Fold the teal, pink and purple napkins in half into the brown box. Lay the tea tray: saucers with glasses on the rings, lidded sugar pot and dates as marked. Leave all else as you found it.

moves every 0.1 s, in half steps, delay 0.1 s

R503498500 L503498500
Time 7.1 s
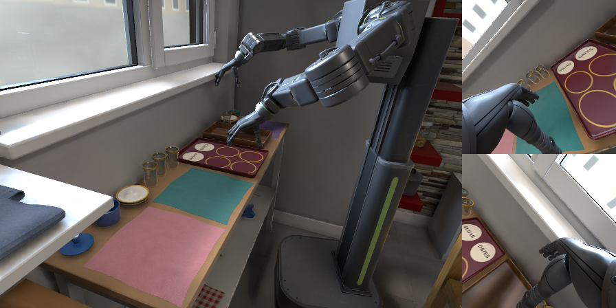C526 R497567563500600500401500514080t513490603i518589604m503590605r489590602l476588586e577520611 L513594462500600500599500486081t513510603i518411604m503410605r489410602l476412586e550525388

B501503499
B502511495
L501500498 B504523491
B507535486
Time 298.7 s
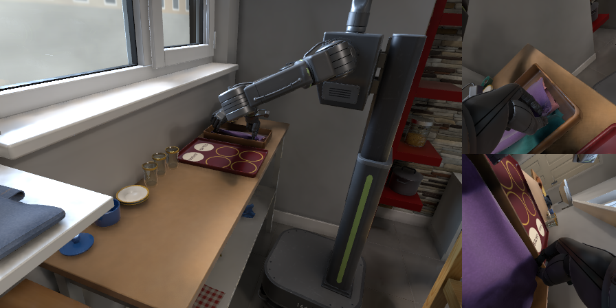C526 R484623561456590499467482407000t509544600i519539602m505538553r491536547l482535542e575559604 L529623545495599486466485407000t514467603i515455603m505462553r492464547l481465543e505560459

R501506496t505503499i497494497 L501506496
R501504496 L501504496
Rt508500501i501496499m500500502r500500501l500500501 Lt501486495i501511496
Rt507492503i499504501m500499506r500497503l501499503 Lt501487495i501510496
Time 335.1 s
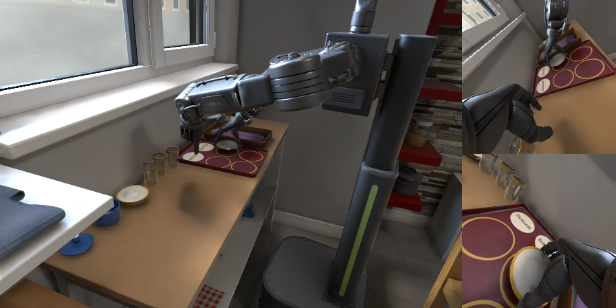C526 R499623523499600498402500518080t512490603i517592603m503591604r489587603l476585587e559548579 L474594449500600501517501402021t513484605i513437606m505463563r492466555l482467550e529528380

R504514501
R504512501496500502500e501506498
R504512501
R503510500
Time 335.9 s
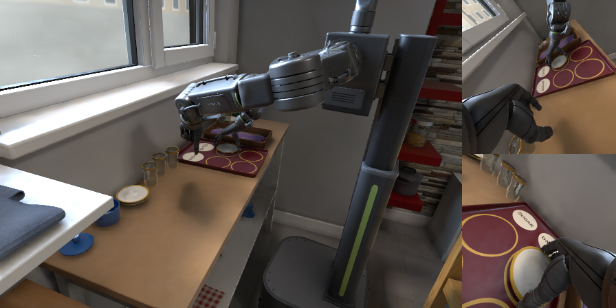C526 R500626523499600496402499518080t512489603i517593603m503591604r489587603l476585587e560550579 L474594449500600501517501402021t513484605i513437606m505463563r492466555l482467550e529528380

hold
hold
hold
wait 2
Rt499506502i500493503r500498500
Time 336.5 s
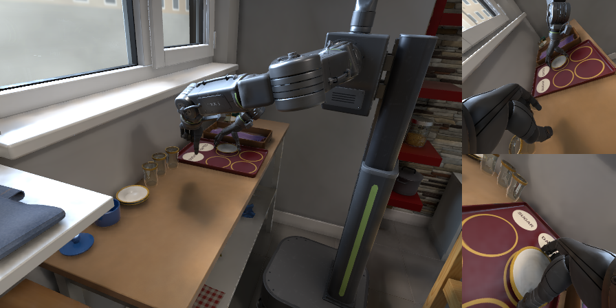C526 R499626523499600496402499518080t512489603i517593603m503591604r489587603l476585587e560550579 L474594449500600501517501402021t513484605i513437606m505463563r492466555l482467550e529528381

R503500500t500502501i500497501m500499500r500499500
Rt500501501i500501500m500501500r500501500
Rt500501500i500502498m500502499r500502500l500501499
Rt501500500i500505497m500503498r500503500l500503498
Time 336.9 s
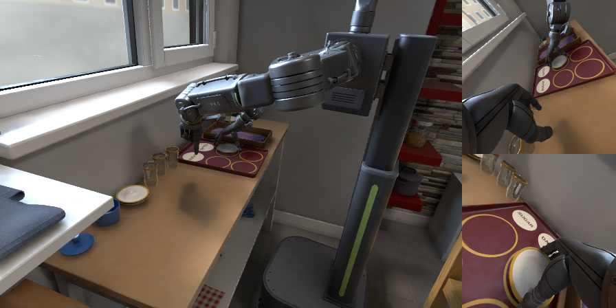C526 R500626523499600496402499518080t512486602i518593602m503591604r489588603l476585587e560550579 L474594449500600501517501402021t513484605i513437606m505463563r492466555l482467550e529528381

Ri500506497m500503498r500503499l500504498
Rt501497499i500506496m500506497r500506497l500506496
Rt500494496i500506495m500504498r500506497
Rt500497498i500501498m500501500l500503498
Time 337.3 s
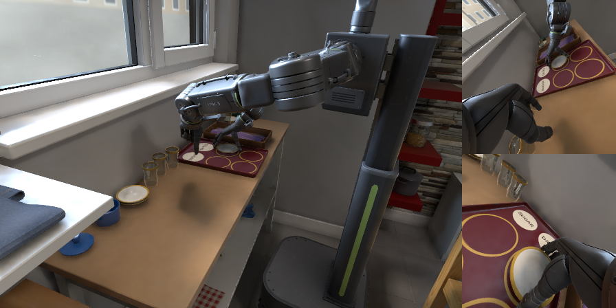C526 R500626523499600496402499518080t513484601i518598600m503597601r489593600l477590584e560550579 L474594449500600501517501402021t513484605i513437606m505463563r492466555l482467550e529528381

Ri500498500m500498501l500502499
Rt500501500i500496502l500502498
Rm500499501l500502499
Rt500498499i500501499m500503499r500504498l500504497
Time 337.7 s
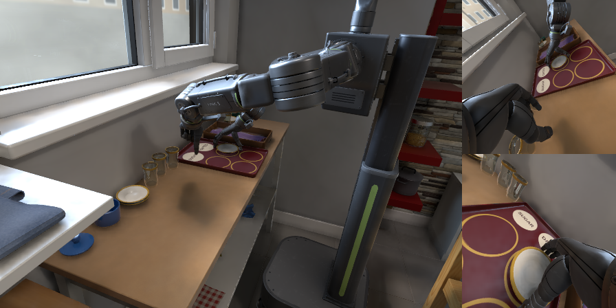C526 R500626523499600496402499518080t513483600i517595601m503595602r489595599l477592583e560550579 L474594449500600501517501402021t513484605i513437606m505463563r492466555l482467550e529528380

Rl500504497
Rm500503498
hold
Rt500498499i500502499m500502499r500501499l500501499
Rt499498499
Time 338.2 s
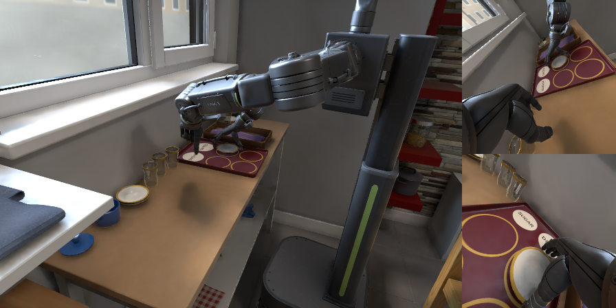C526 R500626523499600496402499518080t513480599i518598599m503599600r489599597l477596580e560550579 L474594449500600501517501402021t513484605i513437606m505463563r492466555l482467550e529528380

Rt500499499
hold
hold
R504494501
R504488501
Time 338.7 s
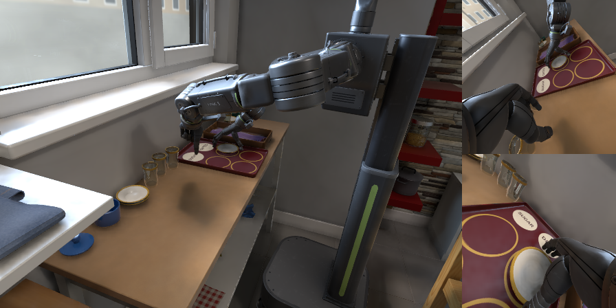C526 R500626523499600496402499518080t513480598i518599598m503600600r489599597l477595580e560550579 L474594449500600501517501402021t513484605i513437606m505463563r492466555l482467550e529528380

R503476502503500500500
R503466502504500498500t500501501m500499500r501499500l499500500
R504454511506502499500t500504502i500498501m500498501
R508448522506504499500t500501501m500497502r500498501l500498502
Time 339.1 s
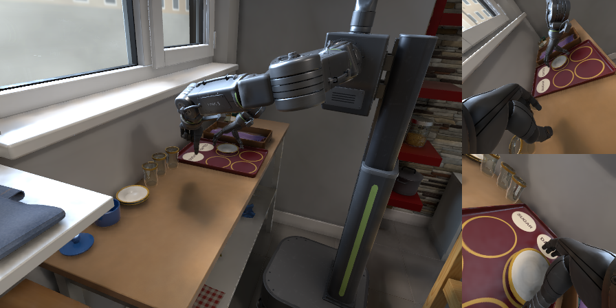C526 R500622523499600498402500518080t513481599i518599598m503599600r490599597l476594581e559548580 L474594449500600501517501402021t513484605i513437606m505463563r492466555l482467550e529528380

R515446539506508502500t500502501i501500500m500499500r500497502e509462530
R520450559505512504500t500504502i500498501m500499500r500495504l500497502e519462540
R525456575504514508500t500503502i500497503m500495503r500497502l500496503
R528464591504516508500t500505503i500494504m500493504r500495503l500495504
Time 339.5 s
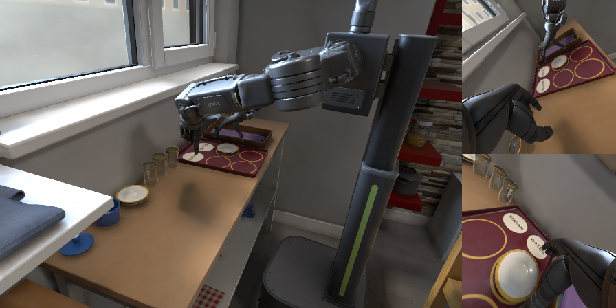C526 R502614530497600500403497523080t513485601i518597600m503596601r490594600l476591584e562542586 L474594449500600501517501402021t513484605i513437606m505463563r492466555l482467550e529528380

R533474601503516510500t500502501m500495503r500495502
R533484607503516510500t500507503i500492504m500495502r500495502l500496502e564484565
R537492612501516508500m500495501r500495501e571484565
R537496615501514508500t500507502i500493502m500493501r500494500l500497502e576486562
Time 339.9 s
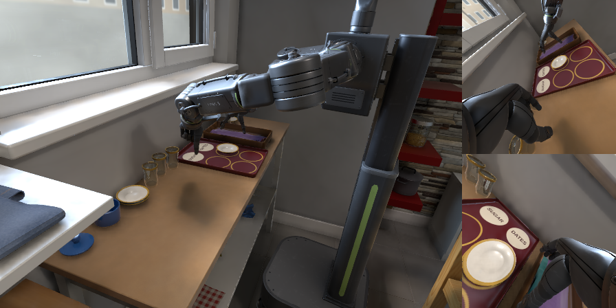C526 R506611544493600502405492530080t513489603i518589604m503590605r490589602l477586587e572539597 L474594449500600501517501402021t513484605i513437606m505463563r492466555l482467550e529528381

R539498616501514508500t500508501i500492501r500495500l500496503e581492558
R537500618503516510500t500508500m500495500r500495500e582490554
R537500618503516510500i500495500m500496500r500495500l500498501
R537500618503516510500t500504500i500496500m500493500r500495500l500497502
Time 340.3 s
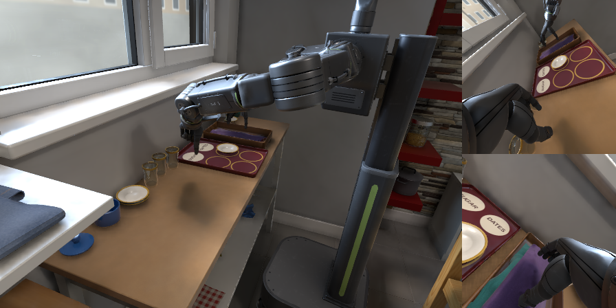C526 R511611562488599503408488537070t513499604i518580605m503583605r490582602l476582589e584538605 L474594449500600501517501402021t513484605i513437606m505463563r492466555l482467550e529528380

R537500618501516508500t500506500i500495500m500495500r500495500l500493503
R537500618501516508500t500506500i500495500m500494500r500495500l501491503e581490533
R533502617503516510500t500505500i500496500m500495500r500495500l500495501
R529502616504516511500t500505500i500496500m500493500r500495500l500495500
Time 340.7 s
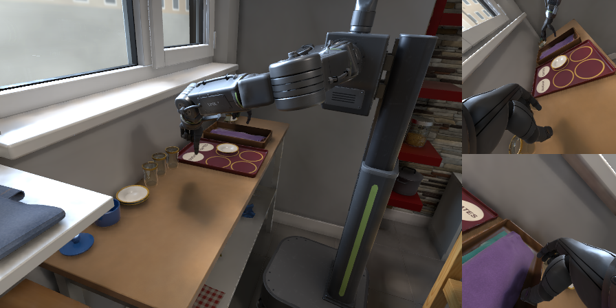C526 R516611580484599505412483545057t513505604i518574605m504576605r490576602l477574592e598537611 L474594449500600501517501402021t513484605i513437606m505463563r492466555l482467550e529528381

R519506616507518511500t500505500i500495500r500495500l500496500
R510512617510518513500t500505500i500495500m500495500r500495500l500495500
R499518616513520513500t500505500i500495500m500495500r500495500l500495500e519512502
R490522611515520514500t500504500i500495500m500495500r500495500l500496500
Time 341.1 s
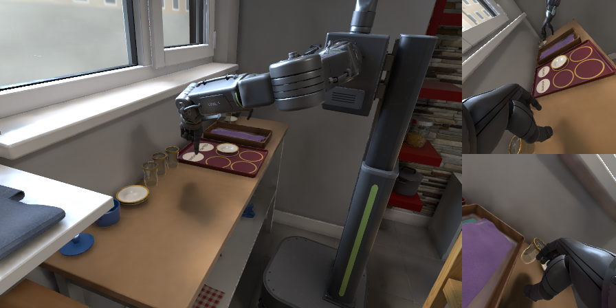C526 R518612598479597510418477552045t513511604i518569605m504569605r490570602l477568592e606538613 L474594449500600501517501402021t513484605i513437606m505463563r492466555l482467550e529528381

R481522599513518513500t500504500i500495500m500495500r500495500l500497500
R476524586511516511500t500504500i500496500m500496500r500495500
R470526568t500504500m500499500
R467526553506506505500t500501500m500499500
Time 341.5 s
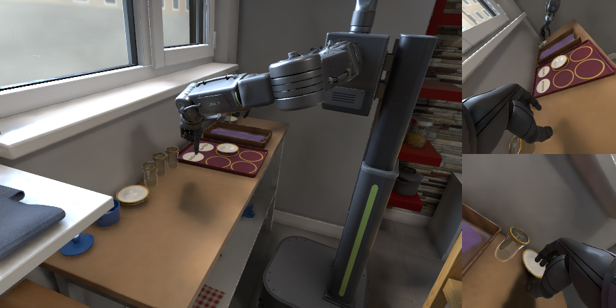C526 R515617615474595519425468558034t513516604i518563605m504563605r490563602l477564592e604541612 L474594449500600501517500402021t513484605i513437606m505463563r492466555l482467550e529528381

R466526540t500502500i500498500m500498500
R468522531t499500500i500499500m500499500
R476518522e466510489
R483512515t500499500e476504492
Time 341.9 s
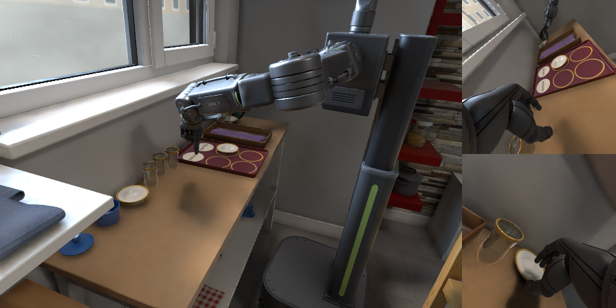C526 R509620621473594521426466558032t512517604i518562605m504562605r490563602l477564592e599544610 L474594449500600501517500402021t513484605i513437606m505463563r492466555l482467550e529528381

hold
R496502505
hold
hold
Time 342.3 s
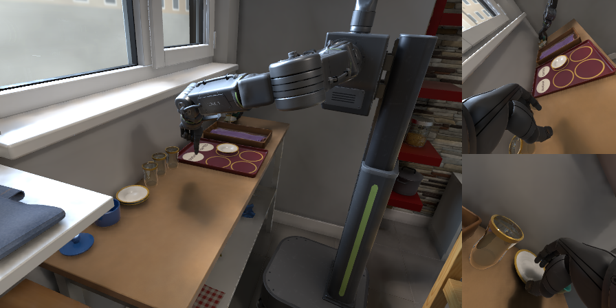C526 R508621622473594521426466558033t513516604i518562605m504562605r490563602l477564592e598544610 L474594449500600501517501402021t513484605i513437606m505463563r492466555l482467550e529528381

hold
R503502500
R503508500
R503516500
R500522500t500501500i500499500m500499500l500499500
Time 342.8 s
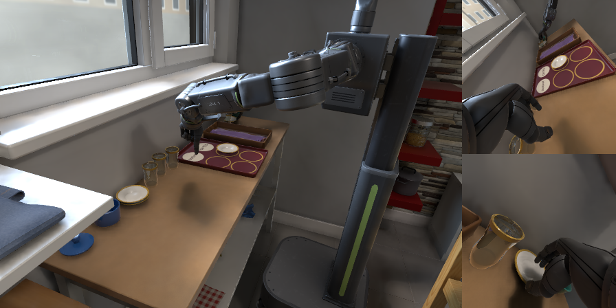C526 R508622622473594521426466558033t513516604i518562605m504562605r490563602l477564592e597544609 L474594449500600501517501402021t513484605i513437606m505463563r492466555l482467550e529528381

R500524500500502500500i500499500
R500524500t500503500i500498500m500497500r500497500l500498500
R500518500t500504500i500498500m500499500l500498500
R502514501t500506499i500497499m500498499r500495500l500495500
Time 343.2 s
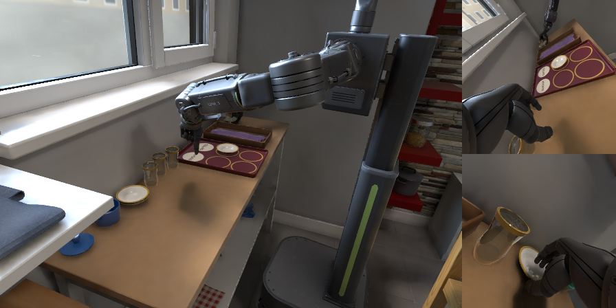C526 R508626622473594521426466558028t513519604i518560605m504560605r490560602l477562592e596547608 L474594449500600501517501402021t513484605i513437606m505463563r492466555l482467550e529528381

Rt500503500i500497500m500497500
R502504501t500502500i500498500m500498500r500495500l500495500
Rt500500501r500498500l500498500
R503502500t500503500i500495500m500495500r500495500l500496500
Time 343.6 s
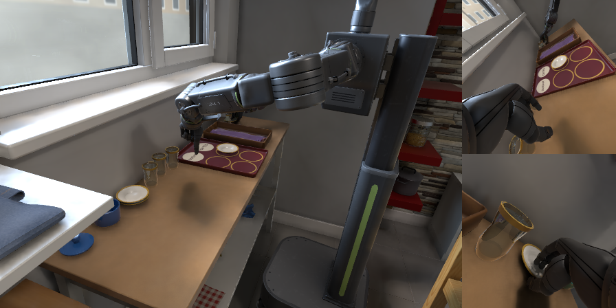C526 R508627622473594521426466559023t513522604i518557605m504558605r490555602l476557592e596548608 L474594449500600501517501402021t513484605i513437606m505463563r492466555l482467550e529528381

R504502498t500504500
R505504496t500505500i500495500m500495500r500495500l501495500
Rt500504500i500496500m500495500
R507502498i500498500m500498500l500498500
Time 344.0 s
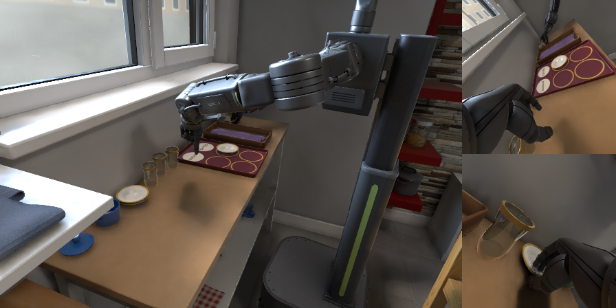C526 R508628621473594521426466559012t512526605i518551605m504552605r490550602l477552592e596548608 L474594449500600501517501402021t513484605i513437606m505463563r492466555l482467550e529528381

Rt501505498i500497499m500499499
Rt501506498i500497499m500499499r500495500l500495500
R503502500r500499500
hold
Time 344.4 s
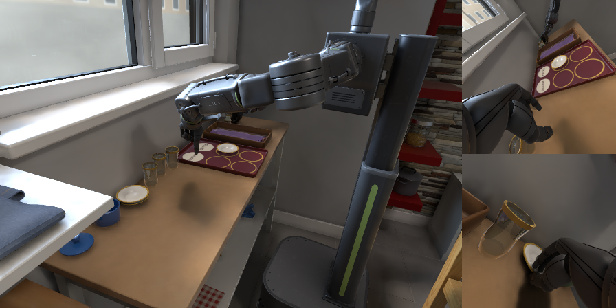C526 R508628621473594521426466558009t513529604i518550605m504550605r490550603l477549592e596548608 L474594449500600501517501402021t513484605i513437606m505463563r492466555l482467550e529528381

Rr500498499
R503502500r500498499
Rr500499499
hold
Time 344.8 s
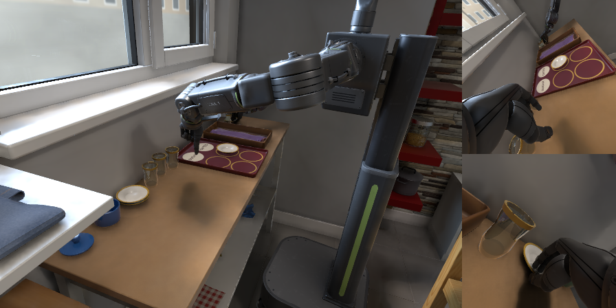C526 R508628621473594521426466558008t513529604i518550605m504550604r490550602l477547592e596548608 L474594449500600501517501402021t513484605i513437606m505463563r492466555l482467550e529528381

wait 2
R506502499
R508502499
R512500497
R518500494r500499500
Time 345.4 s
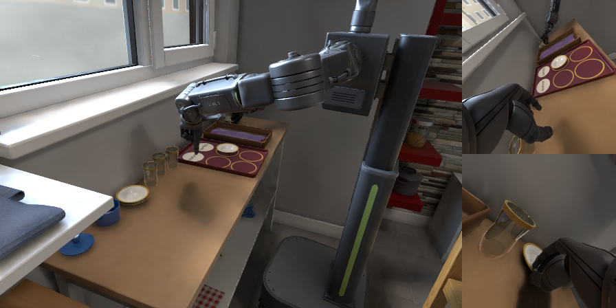C526 R509628621473594521426466558008t513529604i518550605m504551605r490551602l477547592e597548608 L474594449500600501517501402021t513484605i513437606m505463563r492466555l482467550e529528381

R525500491
R529500489500498500500
R531500489
R531500489
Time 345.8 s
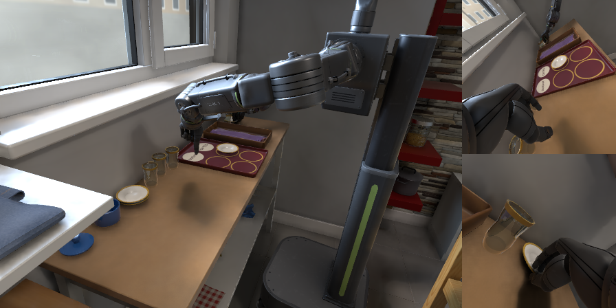C526 R512628620473594521426466558008t513529604i518549605m504551605r490551602l477547592e600548609 L474594449500600501517501402021t513484605i513437606m505463563r492466555l482467550e529528381

R531500489e515494507
R530500491
R531500489
R531500489
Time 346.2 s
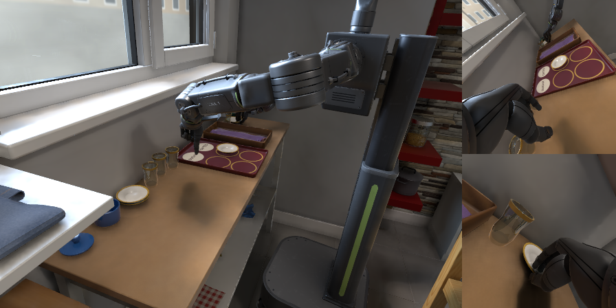C526 R516628618473594522426465558008t513529604i518549605m504551605r490551602l477547592e603547610 L474594449500600501517501402021t513484605i513437606m505463563r492466555l482467550e529528381

R529500492
R523500493
hold
hold
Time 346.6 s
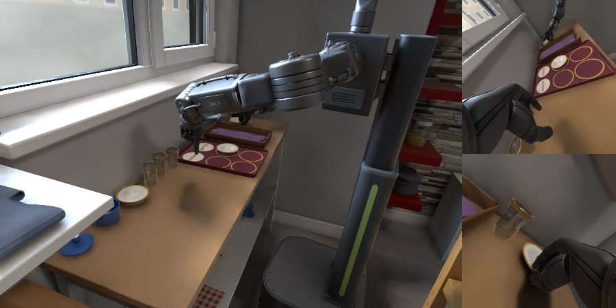C526 R520628617473594521426465557008t513529604i518549605m504551605r490551602l477547592e606547611 L474594449500600501517501402021t513484605i513437606m505463563r492466555l482467550e529528381

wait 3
R502500501
R500498503497502500500t500502500i500499500r500500499l500502500
Rt500498500i500503500m500502500r500502500l500506500
R499498504t500493501i500507501m500506501r500505500l499511500
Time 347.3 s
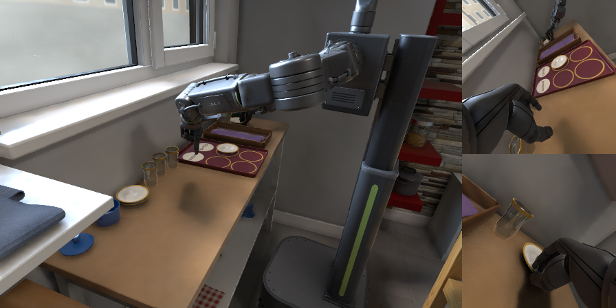C526 R520628617473594521426466558009t513529604i518549605m504551605r490551602l477548592e606547611 L474594449500600501517501402021t513484605i513437606m505463563r492466555l482467550e529528381

R499496504t500496501i500504501m500503501r500503500l500506500
R499494502t500492500i500507500m500507500r500507500l500509500
R502492501t500495501i500502500m500501500r500502500l501503500
R501488498t500490500i500507500m500506500r500507500l500507500
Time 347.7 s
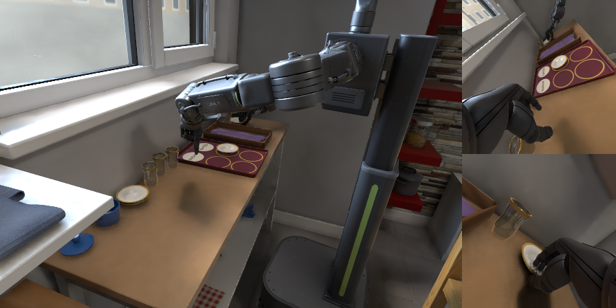C526 R520627617473594520426466559021t513523604i518556606m504557605r490557602l477558592e606546611 L474594449500600501517500402021t513484605i513437606m505463563r492466555l482467550e529528381

R502482501t500497500i500502500m500501500r500502500l500502500
R499478502t500494500i500506500m500507500r500506500l500507500
R498476503t500500499i500501500m500502500r500501500l500501500
R495478504498494496500t500495500i500506500m500506500r500506500l500506500
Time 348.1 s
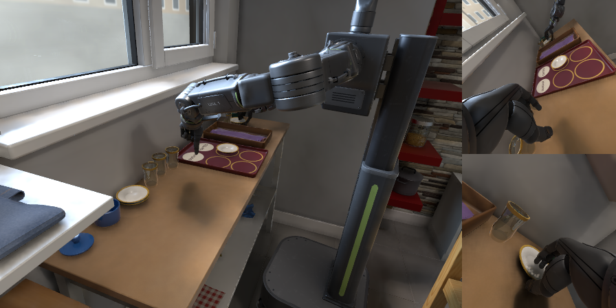C526 R520625617473594521426466559033t512516605i518562606m504562605r490562602l477564592e607545612 L474594449500600501517500402021t513484605i513437606m505463563r492466555l482467550e529528381

R492482507498488493500t500499500i500502500m500501500r500501500l500501500
R493488509496482489500t500494501i500507500m500506500r500506500l500506499
R493494509494478488500t500498500i500501500m500502500r500502500l500502499
R493496509494476488500t500494500i500506500m500507500r500507500l500507500
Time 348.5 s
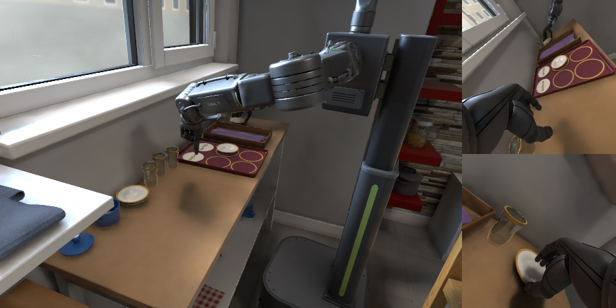C526 R519623618476595518422470554042t512512605i518567606m504566605r490567602l477568592e607542612 L474594449500600501517501402021t513484605i513437606m505463563r492466555l482467550e529528381

R491498508493476487500t500499500i500501500m500501500r500502500l500502500e483472502
R490498510494474485500t500494500i500506500m500506500r500506500l501503500
R490500510494474485500t500497500i500502500m500502500r500502500
R490500510494474485500t500492500i500507500m500507500r500507500l500507498
